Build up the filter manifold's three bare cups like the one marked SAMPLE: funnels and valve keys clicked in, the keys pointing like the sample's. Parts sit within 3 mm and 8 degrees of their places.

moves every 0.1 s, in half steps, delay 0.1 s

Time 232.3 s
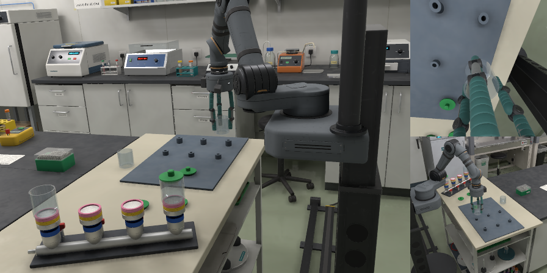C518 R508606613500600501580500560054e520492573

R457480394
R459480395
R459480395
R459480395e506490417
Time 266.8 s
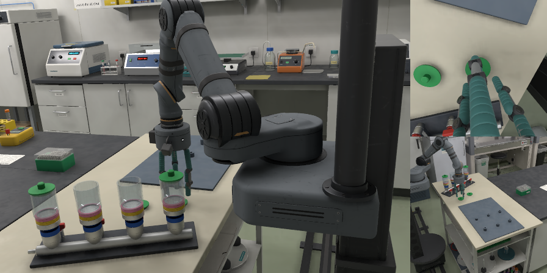C518 R472627520500600499580501560055e485503490

hold
hold
R498506499501500498475
R497516497
R497522497500500500500
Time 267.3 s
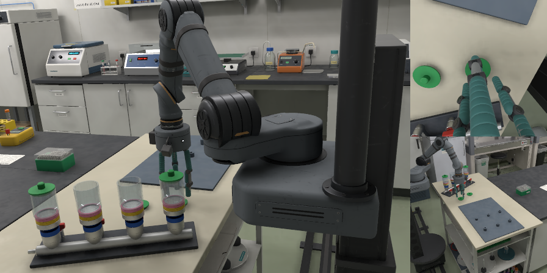C518 R472627520500600500580500560055e485504490

R501524498
R502518501
R500510500
hold
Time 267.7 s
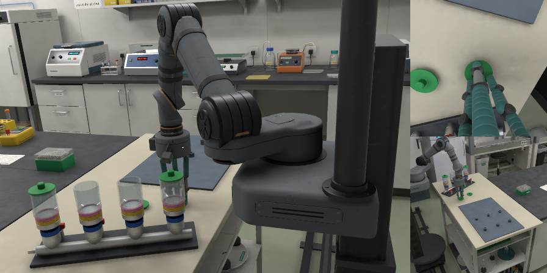C518 R471632520500600500580500560030e484507492

R500502500
R500502500500500500478
hold
hold
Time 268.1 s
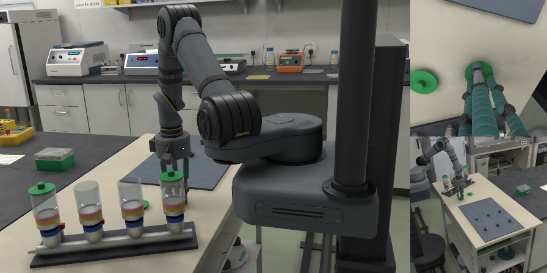C518 R471633520500600500580500560030e483508492

hold
hold
hold
hold
